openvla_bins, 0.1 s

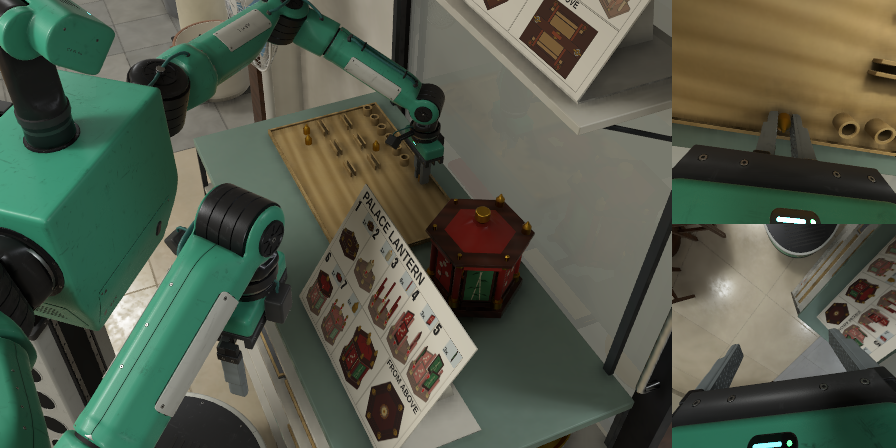R -96 150 932, 2 72 70, 31 -67 68, 110. L 206 -116 1831, 2 72 70, -38 -64 67, 16. Base. Camera 2064, -2 -72 -70

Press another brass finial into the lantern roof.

128 128 128 128 128 128 255 128 123 121 128 128 128 0 128 128 128
